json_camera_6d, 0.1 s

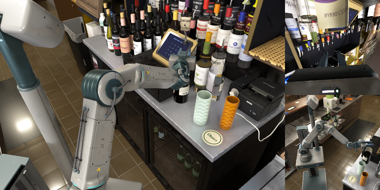R 198 -203 1020, 27 -63 73, -96 -13 24, 29. Camera 839, -5 -76 -64
{"arm": {"position": [0.198, -0.203, 1.020], "rotation": [0.056, 0.763, 0.644, -0.962, -0.131, 0.238], "gripper": 0.029}}

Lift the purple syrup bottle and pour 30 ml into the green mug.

{"arm": {"position": [0.197, -0.205, 1.015], "rotation": [0.057, 0.762, 0.645, -0.963, -0.129, 0.238], "gripper": 0.000}}
